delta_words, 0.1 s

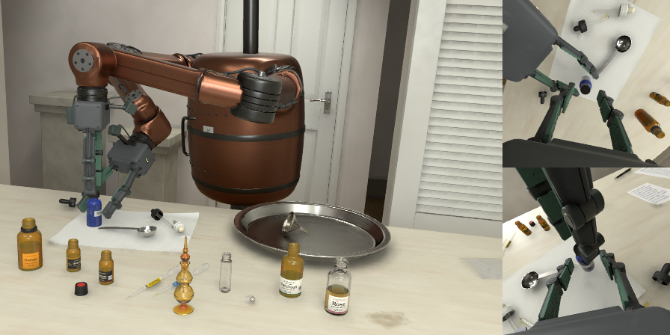R -332 372 1086, -34 62 -71, -90 0 43, 62. L -337 309 1072, 0 100 0, 10 0 -100, 54. Camera 415, 1 23 97, 100 -6 0

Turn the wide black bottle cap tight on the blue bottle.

R right 15 up 29 away 33 tipaway 0 L up 47 tipaway 0
